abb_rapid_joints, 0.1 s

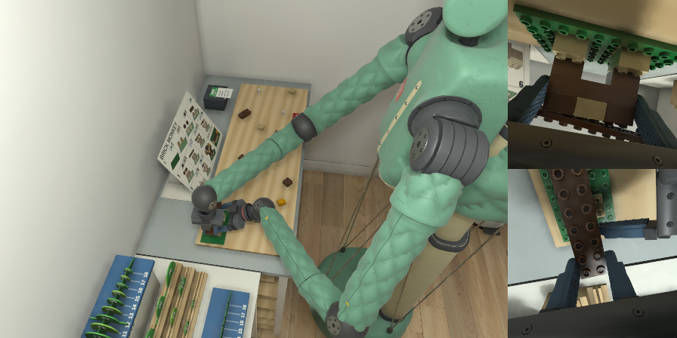R joints 38 0 -62 75 33 -94 -37, 697 216 875, 0 1 -100, -99 -10 0, 31. L joints 11 30 -53 101 -33 -58 79, 697 133 834, 87 9 -49, -10 99 0, 95. Torso joints 945. Base. Camera 358 891 2112, 16 -62 -77, -97 -23 -1
T_ROB_R: MoveAbsJ [38.0,-0.2,-62.2,75.3,33.0,-93.8,-36.8], vmax, fine, tool0;
T_ROB_R: g_MoveTo 30.9;
T_ROB_L: MoveAbsJ [11.3,29.8,-52.9,100.9,-33.0,-58.3,78.6], vmax, fine, tool0;
T_ROB_L: g_MoveTo 95.1;
Set_torso [944.9];
Set_base [0.0,0.0,0.0];

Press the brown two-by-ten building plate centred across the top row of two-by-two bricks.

T_ROB_R: MoveAbsJ [37.9,0.1,-61.7,76.3,33.4,-93.9,-36.8], vmax, fine, tool0;
T_ROB_R: g_MoveTo 0.3;
T_ROB_L: MoveAbsJ [11.3,29.7,-53.0,100.4,-32.7,-58.2,78.6], vmax, fine, tool0;
T_ROB_L: g_MoveTo 85.1;
Set_base [0.0,0.2,0.0];
